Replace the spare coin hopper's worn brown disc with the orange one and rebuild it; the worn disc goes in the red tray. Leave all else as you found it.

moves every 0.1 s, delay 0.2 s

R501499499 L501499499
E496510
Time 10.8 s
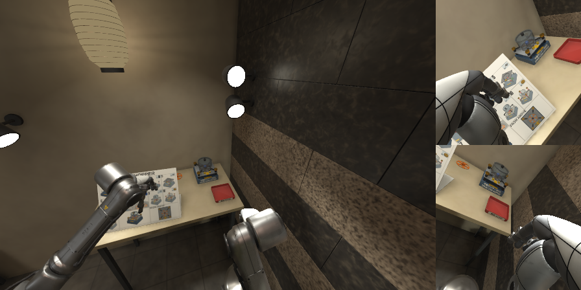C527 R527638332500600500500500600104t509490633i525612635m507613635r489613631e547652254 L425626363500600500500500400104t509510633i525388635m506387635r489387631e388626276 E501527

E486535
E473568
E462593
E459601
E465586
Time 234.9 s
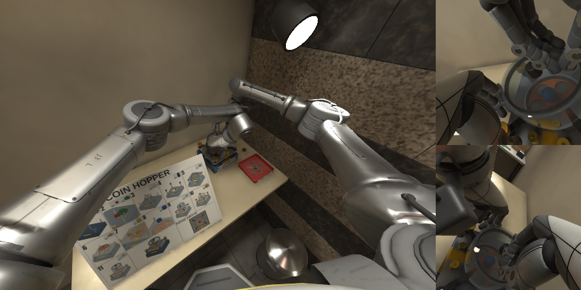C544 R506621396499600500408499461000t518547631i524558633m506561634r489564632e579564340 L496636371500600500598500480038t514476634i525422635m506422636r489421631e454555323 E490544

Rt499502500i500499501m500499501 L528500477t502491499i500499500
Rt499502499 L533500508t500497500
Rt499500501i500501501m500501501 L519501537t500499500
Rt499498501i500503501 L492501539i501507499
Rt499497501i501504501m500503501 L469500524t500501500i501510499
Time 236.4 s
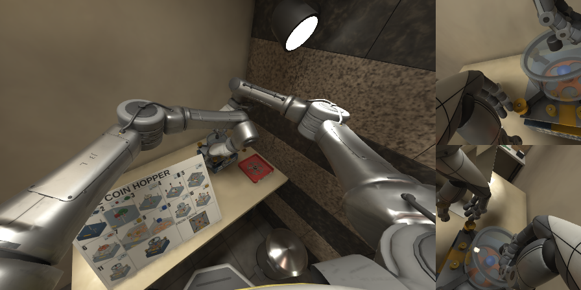C544 R507621396499600500408499461000t518547631i524558633m506559633r489564632e580565340 L501636359500600500598500480038t514476634i525420636m506423636r489422631e453555323 E490544

R502492499t497483503i501515503m501514502r500511500 L494488503e494487501
R502485499t496476502i502522502m500515501r500514500 L493480504500502500500e494477502
R501481498t496478502i501519501m500517501r500514500e501488501 L492474505500505500500e493475501
R505484497501504500500t498487500 L485470514500511500500i500499500
R512488499501508500500 L478469524500516500500
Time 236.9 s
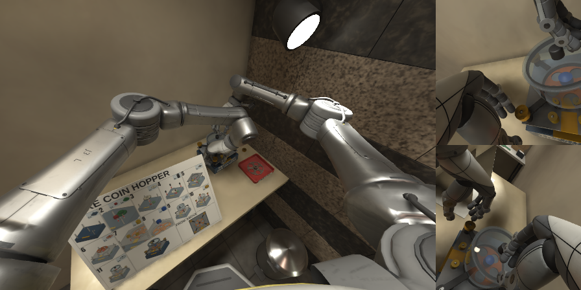C544 R507618395500600499408500461021t516533634i525571636m507571635r489573632e581562338 L499631358500600500598500479037t514476634i525424636m506423636r489422631e451549322 E490544

R518495502500512500500 L479475525500516500500
R522499504500514500500 L486484520500514500500
R525503504500514500500 L493490515500518500500
R525507503500515500500 L496493511501524500500
R524512503500515500500 L496494509501530500500
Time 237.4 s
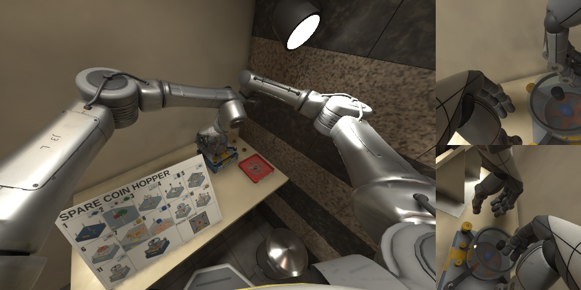C544 R515614397500600500403500476045t514520634i525581636m506581636r489582632e591559336 L491618369500600499590500456037t514476634i525423636m506423636r489422631e442537322 E490544

R522519502500514500500 L497496508500533499500
R520524502500513500500e513508493 L498497507500533499500
R519527503500512500500 L499498506500531499500
R517528502500510500500 L500499506501529500500
R515529501501509500500 L500499505501528500500
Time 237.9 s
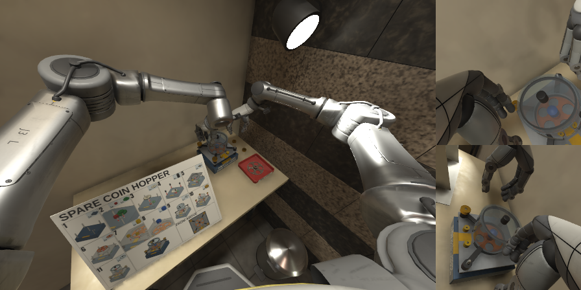C544 R527622399500600500400500502045t514520634i525581636m506581636r489582632e603562331 L490616375500600499555499416037t514476634i525423636m506423636r489422631e430532321 E490544

R514530501501509500500 L500499505500527499500
R514530501500509500500 L500500505500526499500
R513529501500508500500 L501500505500526499500
R513528501501508499500 L501500505500526499500
R511524501501507499500 L501500505500525499500
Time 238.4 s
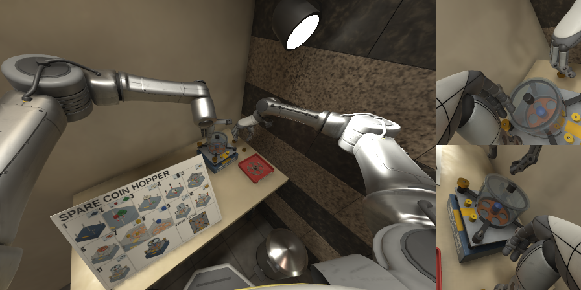C544 R536638401500600499402500520045t514520634i525581636m506581636r489582632e608569327 L490615379499600500507500400037t514476634i525423636m506423636r489422631e419531318 E490544

R508520500500506500500e497509500 L501500504500525499500
R504515499 L501500505499525499500
R501511499 L500500505499524499500
R499506499 L500500504500519499500
L500500502500513499500
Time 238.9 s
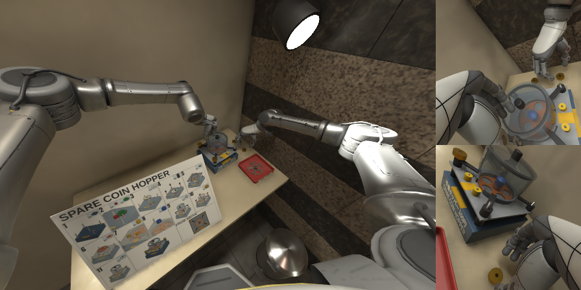C544 R541650402500600499405500530045t514520634i525581636m506581636r489582632e609574325 L492615382499600500461499408037t514476634i525423636m506423636r489422631e411536317 E490544

R500499498 L500500500500507499500
hold
hold
hold
hold
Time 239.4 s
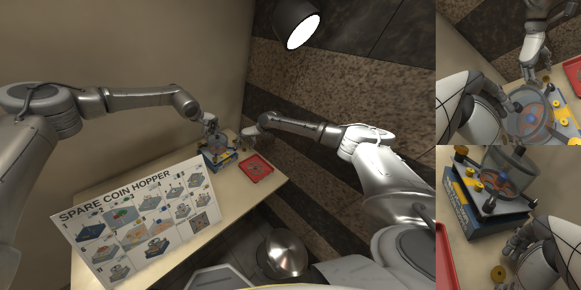C544 R541652402500600499405500530045t514520634i525581636m506581636r489582632e609575324 L492615384499600500442499419037t514476634i525423636m506423636r489422631e408542316 E490544

hold
R499498499 L499499497
R498498499 L499498496
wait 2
R499500499i500499500m500499500r500499500 Li500501500m500501500r500501500
R499505499t501504500i500496500m500496500r500495500 Lt501496500i500504500m500504500r500504500
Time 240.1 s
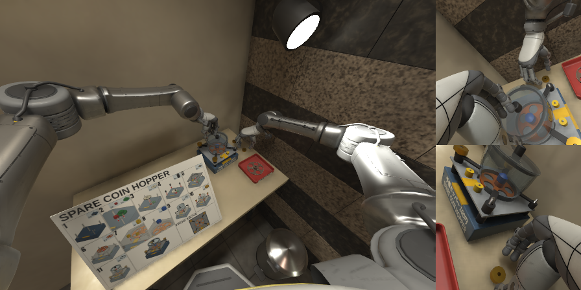C544 R541652402500600499405500530045t514520634i525581636m506581636r489582632e608575325 L492615383500600500442500418037t514476634i525423636m506423636r489422631e407542316 E490544

R500511499i500495500m500495500r500494500 Lt501493500i500508500m500508500r500508500
R500514499t501504501i500495500 Lt502490500i500510500m500510500r500510500
R499512498t500502500i499498500m500499500 Lt502490500i500506500m500506500r500511500
R499506498t501510498i499494499m500497499 Lt501497500i500506500m500506500r500505500
Rt500501500i500499500m500499500 Lt500497500i500504500r500504500
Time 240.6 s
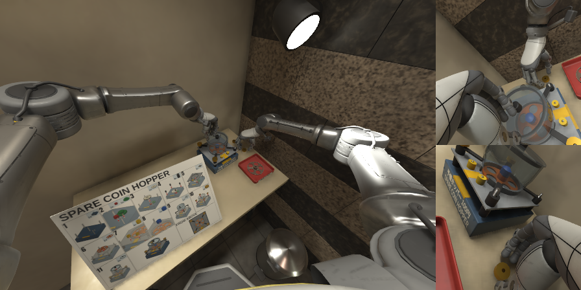C544 R541657402500600499405500530036t514524634i525576636m506577636r489576632e607578325 L492615383500600500442499418021t516468634i525431636m506432636r489430632e407542316 E490544

Ri500501500 Li500503499m500502499
Lt501491497i499506498m500503498
R499499499t500500501i500498500m500498500r500497500 Lt500499500i500501500m500501500
Rt501505500i500495500m500495500r500494500 Lt500496499i500502500m500501500
Rm500495500 Lt500491497i500505498m500503499
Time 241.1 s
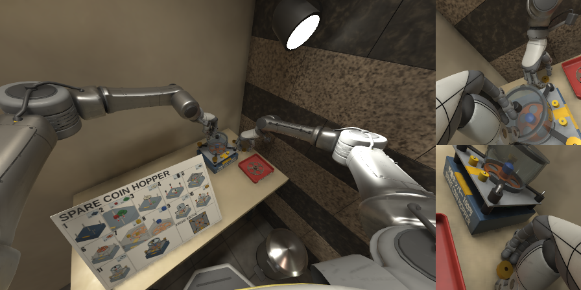C544 R541658402500600499405500530034t514526634i525576635m506576635r489576632e607579325 L492615383500600500442499418007t517460633i524438634m506437634r489436632e407542316 E490544

Rt501506500i500495500m500495500r500494500 Lt500502501i500499500m500500501
Rt501505500i500495500m500495500r500494500 Lt499504502m500499501
Ri500495500m500495500r500494500
Rt500501500i500500499m500494500r500494499
Rt501507498i500497499m500499499r500497499
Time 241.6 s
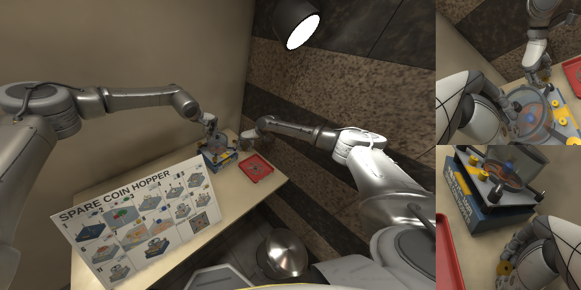C544 R541658402500600499405500530021t515531635i525569636m506568636r489566632e606579325 L492615383500600500442499418009t516462634i524437635m506437636r489436632e407542316 E490544

Rt502516495i499492497m500497498
Rt502523493i499489497m500496497
Rt501517495i499490497
Rt501516495
Rt501516495i498489497
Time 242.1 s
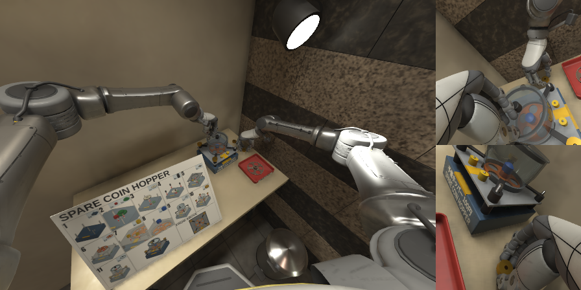C544 R541658402500600499405500530018t516534634i525569635m507568635r489563631e606579325 L492615383500600500442499418010t516463635i524437635m506436636r489436632e407542316 E490544

Rt501516495
Rt501517495m500494498
R499497498t501517495i498488497
R498490499t501518494i498488496
R496482500t501518494
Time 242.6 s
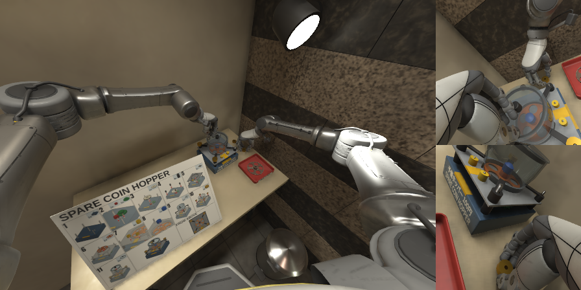C544 R541658402500600499405500530018t516534634i525569636m507568635r489563631e606579325 L492615383500600500442499418010t516463635i524437635m506436636r489436632e407542316 E490544

R488475503t501519494i499487496
R478472506t501519494
R467468509500499500500t502520493e478486516 L499499498
R462465511t502520493m499493497 L499501498
R458465512500499500500t502521493 L499507499
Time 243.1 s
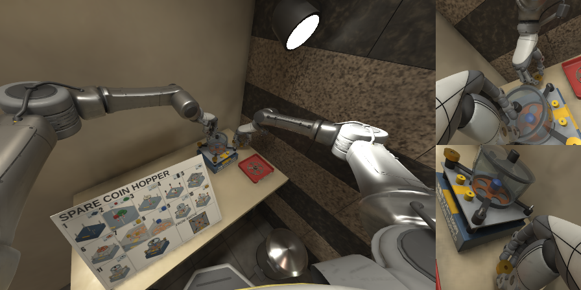C544 R535648404500600500405500530018t516534634i526568636m507568635r489563631e605575327 L492615383500600500442499418010t516463635i524437635m506436636r489436632e407542316 E490544

R456468511501498500500t502520493i498486495 L500514499
R455476510t502521493 L500514499
R456485508500499500500t502521493 L500511499
R463493504500499500500t502521492i497486495 L500510498
R473497503501499500500t502521492e472500508 L499514498
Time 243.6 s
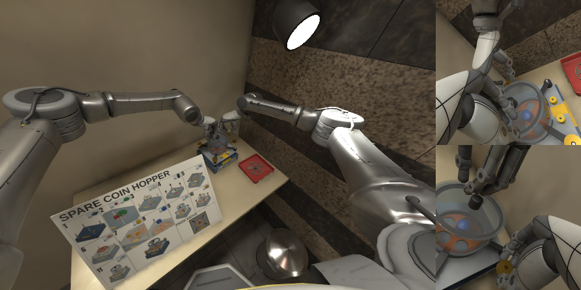C544 R513633411500600500404500528018t516534634i526568636m506567635r489563631e590568335 L492620383500600500442499418010t516463635i524437635m506436636r489436632e408545316 E490544

R486500502t502521493e483499505 L500515499500501500500
Rt501521493i498485495
Rt501521493
Rt501521493
Rt501521493
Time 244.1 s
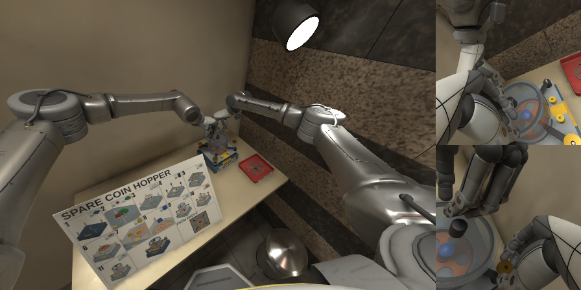C544 R503632413500600500404500526018t516534634i525569636m506567635r489563631e580568340 L493621384500600499441499419009t516462634i524437635m506437635r489436632e409546318 E490544

Rt501521493 Li501499501
R501501500t501521493 Lm501499500
R502501501t501521493
R502501501t501521493 Lt500499500
R501500501t501521493
Rt501521493 Li500498500m499500500
Rt501521493 Li500497500
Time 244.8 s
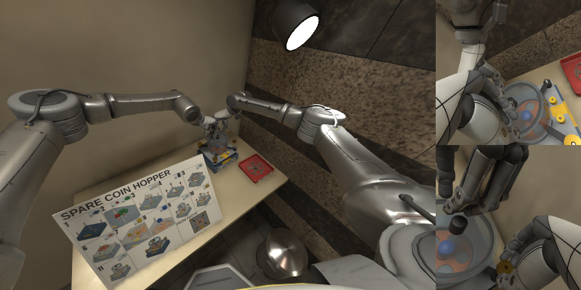C544 R504632413500600500404500527018t516534634i525569636m506567635r489563631e580568340 L493620384500600499442499419010t516463634i525438635m507436635r489436632e409546318 E490544

Rt501521493
R501500501t500521493
R501501502t500521493 Lt500499500i500498501
Rt500521493
R500502500t500521493
R500502500t500521493
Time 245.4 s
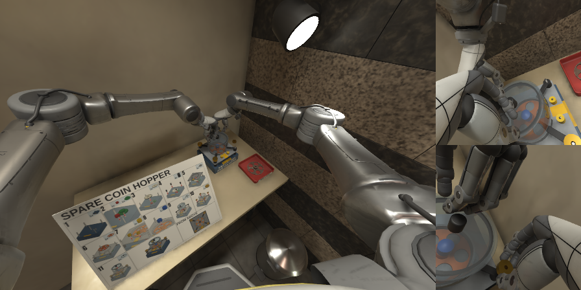C544 R504632414500600500404500526018t516534634i525569636m506567635r489563631e580568340 L492620384500600499441499419011t516463634i525436635m506436635r489436632e409546318 E490544

R500502500t500521493 Lt500498500
R500502500t500521493
R501502500t500521493 Li501498501
R501503500t500521493
Rt500521493
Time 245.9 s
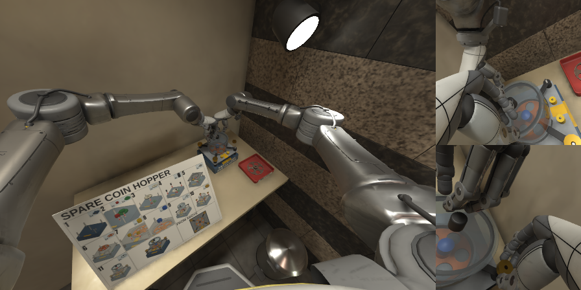C544 R504633414500600500404500526018t516534634i525569636m506567635r489563631e579569340 L493620384500600499441499419011t516463634i525437635m506436635r489436632e409546318 E490544

R500503500t500521493
R500503501t500521493
Rt499520493 Lt500497500i500497501
Rt499520493
Rt499521493m501494498
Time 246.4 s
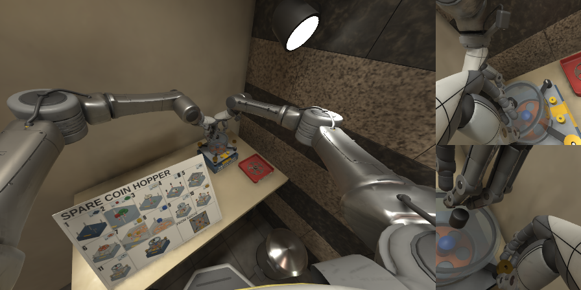C544 R504635414500600500404500526018t516534634i525568635m506567635r489563631e579570340 L493620384500600499442500419010t516463634i525437635m506436635r489436632e409546318 E490544

Rt499521493
Rt499514496i499490497m500496499
Rt500503499i500498499m499499499
Rt500499500i500501500m499500500
Rm500501500r500501500
Ri500501500m500501500r500502500 Lt501497499
Rt500499500i500501500m500501500 Li500497501
Rt500497500i500504500m500504500r500504500
Rt499492500i499507500m500507500r500510500
Rm500508500r500512500
Ri500504500r500510500
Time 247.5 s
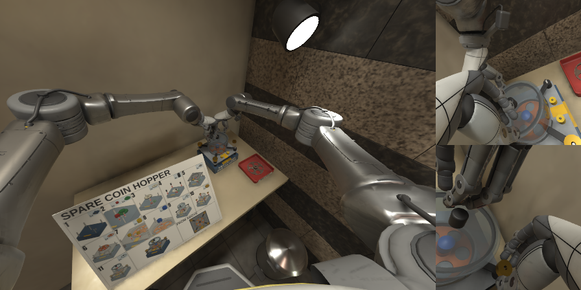C544 R504635414500600500404500526028t515529634i525574636m506572635r489568631e579570340 L493620384500600500441500419011t516463634i525437635m506436635r489436632e409546318 E490544

hold
Li501496501
R504501502
R515503511 Lt501496500
R522504517
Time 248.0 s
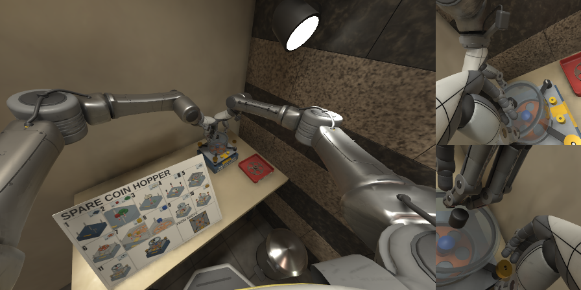C544 R504635414500600500404500526038t514524634i525578636m506577635r489578631e579570340 L493620384500600500441500419011t516463634i525437635m506436635r489436632e409546318 E490544

R515503512 Lt501496500i500496501
R506501504i499496499
R501500500
Ri500496499
R494500501
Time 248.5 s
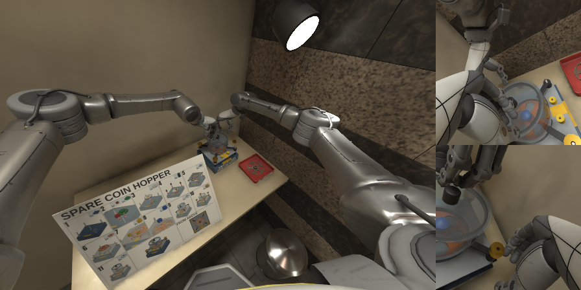C544 R510636419500600500404500527038t514524634i525579635m506577635r489578631e577570340 L493620384500600499441499419010t516462635i525436635m506436635r489436632e409546318 E490544

R476500504
R463500500 Li501498501
R468500481i500501501e497499501 L499515498t501496499
R488500466e529496496
R516501465 Li500499500
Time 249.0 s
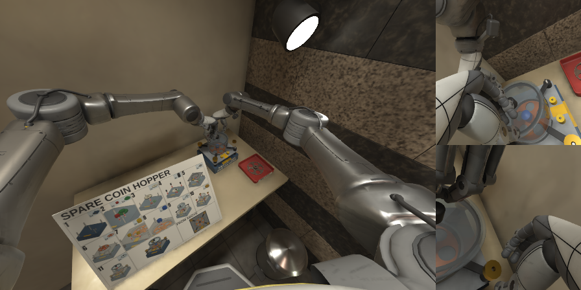C544 R500636418500600500404500526038t514522634i525576635m506577635r489578631e570571341 L493620384500600499441500419011t516462635i525435636m506436635r489436632e409546318 E490544

R533500484t502511499i500501500
R532501519t501504500 Lt501496499
R514501539t500501500
R487502532m500492498r500499500 Li500501500
R469501510i498494499m500498499
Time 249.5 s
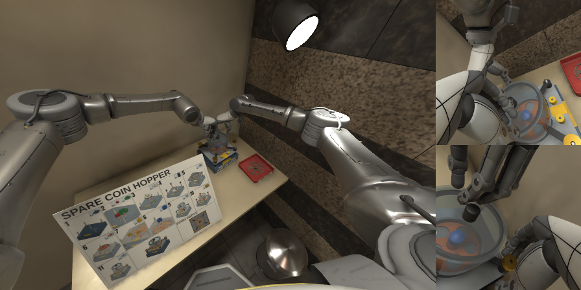C544 R507635414500600501403500526041t514525634i526583636m506581636r489578631e583570339 L492620385500600500441500419010t517462634i525434636m506436635r489436632e408546318 E490544

R470500482i500498500e496498502
R488499466
R515500466 Li500501500
R532500485t502510499
R532501518t501503500
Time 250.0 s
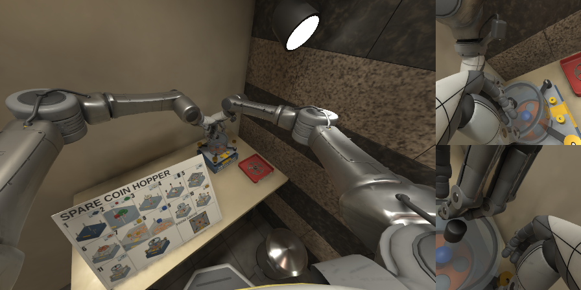C544 R499635410501600501403500526042t513519635i525577636m506577635r489578631e576569340 L492620384500600500441500419011t516463634i525436635m506436635r489436632e409546317 E490544

R515501538499500500500i500501500m500498500
R488502532t500499500m499492499 Li500502500
R468502511i498493499m500498500
R469500482i499498500e495498502 Li500502500
R488499466e529495496
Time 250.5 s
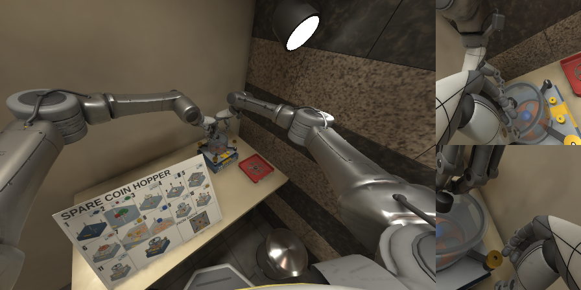C544 R504636419500600500403500526037t514524634i525578636m506577635r489578631e573570340 L493620384500600500441500419011t516463634i525436635m506436635r489436632e409546317 E490544

R515500465m500501500
R532500485t502510499
R532501519t501504500
R515501539t500501500
R488502532m499492498 Li500502500
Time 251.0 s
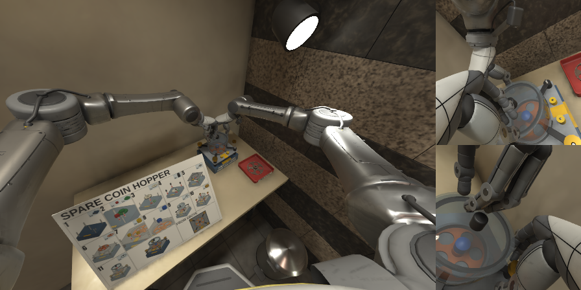C544 R506635409500600501403500526040t514524634i524577636m507584636r489580631e584568339 L492620385500600500442500419011t516463634i525436636m506436635r489436632e408546318 E490544

R468501510i499493499m500497500
R469500482i500499499m500499500e496497501
R488499465 Lt501495499
R515500465i500501500
R532500485t502509499 Lt501494499
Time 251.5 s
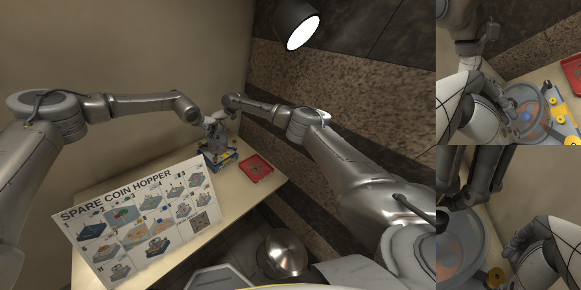C544 R499636415501600500404501526045t513516635i525577635m506577635r489578631e572569341 L493620384501600500442500419011t516464634i525437636m506436635r489436632e409546317 E490544

R532501519t500503500
R514501539t500501500
R487502532t500499500m499491498
R468501511i499493499m500498499
R470500483e496497501 Lt500497500
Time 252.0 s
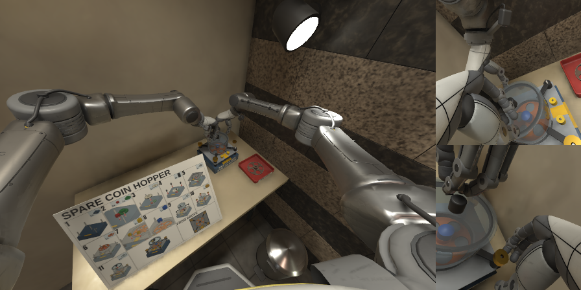C544 R508636418500600500403500526039t514525634i525581636m506578635r489578631e579569340 L493621384501600500442501419008t517461634i525437636m506436635r489436632e409546318 E490544

R488500466i500499500m500501500e529495496 Lt500498500i500499500
R515500465e544497492
R532500484t502510499e535499492
R532501519t501503500 Lt500499500i500499500
R515502539t500501500i500501500
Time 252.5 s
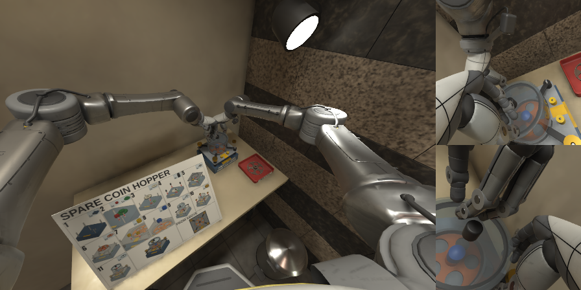C544 R503635408501600501404501526039t514522634i525577635m506577635r489578631e581568340 L492620384500600500441500419008t517460634i525437635m506436635r489436632e409546318 E490544

R487502533i500499500m499491499 Lt500501500
R469501511i498493499m500497500
R469500482m500499500 Lt500502500
R488499466i500499500m500501500e529495496 Lt500501501
R515500466i500501500 Lt500501501
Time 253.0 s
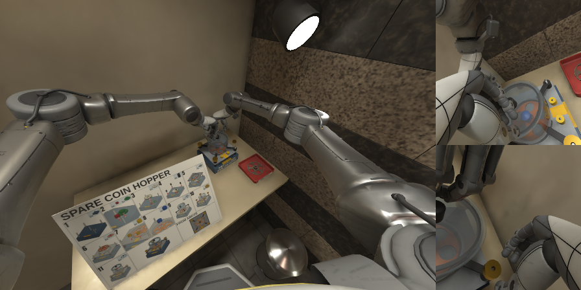C544 R500636418500600500404500526038t514523634i525577635m506577635r489578631e570569341 L493621384501600500441500419008t517461634i525437635m506437635r489436632e409546317 E490544

R532500485t502509499 Lt500501501m501499501
R531501519t500503500 Li501498501
R520502537t500501500 Lt499503501
R512502528i500498500m499491499
R507502511t500499500i499491499m500497500 Lt499504502
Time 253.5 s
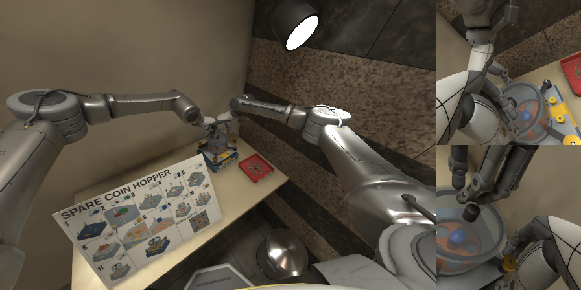C544 R508635414500600500403500526042t514525634i526584636m507582636r489578631e583568339 L493620385500600500441500419008t517460634i525437635m507437635r489436632e408546318 E490544

Ri500494499m500499500 Li500498501
R501500500 Lt499504502m500499501
R494500501i500497500m500501500 Lt499505501
R476500503i500497500 Lm499499500
R463500499e468500505 Lt499506501
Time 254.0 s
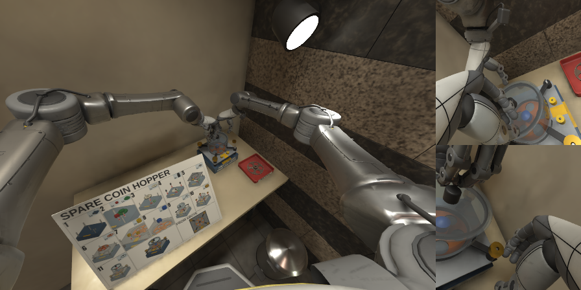C544 R510635419500600500404500526037t514524634i525577635m506577635r489578631e577568340 L493620384500600500441500419007t517460635i525437636m507437636r489436632e409546318 E490544

R467500481i500502500e496496501 Lt499506501
R488499466
R515500465 Lt499506501i500497500
R533500485t502510499
R532501519t501503500 Li500496501
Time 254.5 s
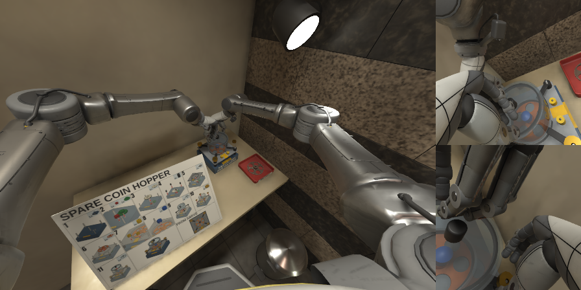C544 R499635410501600500403501526042t513519634i525577635m506578635r489578631e576567340 L493620384500600500441500419009t517462634i525438635m506436635r489436632e409546317 E490544

R514501538t500501500 Lt499507502i500496501m501499501
R487502532m499491498 Lt500497499i500502499m500501499
R469501511t500499500i498493499 Lt501488497i499507498m500504499
R469500482i500498500m500499500e495496502 Lt502480493i499511497m500505498
R488499466 Lt502480493i499509497m500505498
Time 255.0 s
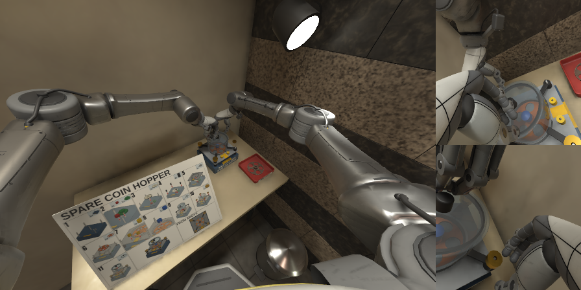C544 R504636419500600499403500526037t514524634i525578635m506577635r489578631e574569341 L493621384500600500441500419008t517461633i525437635m506437635r489436632e409546317 E490544

R515501466m500501500 Lt501487495
R533500485t502510499i500501500 Lt500493498i500501500m500500501
R532501518t501503500 Lt499498500i500500501m500498502
R515501538t500501500 Lt499500500i500498501m500497501
R488502532m499491499 Lt499503501i500497501m500496501
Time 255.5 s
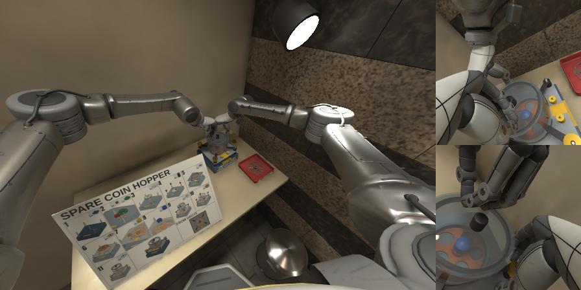C544 R506635409500600501403500526040t514524634i525577635m507584636r489580631e585566339 L492621384500600500441500419000t518453631i524443633m506442633r489436632e408546318 E490544

R469501511i498493499m500497500e458500507 L499512499t499505502i500496502
R469499482i500498500m500499500e494497502 Lm500497502
R488499465e528495496 Lt499500501i500498501m500499501
R515500465e543497492 Lt499500500m500499501
R532500485t502509499m500501500e534499492 Lt499502501i501497501m500498501
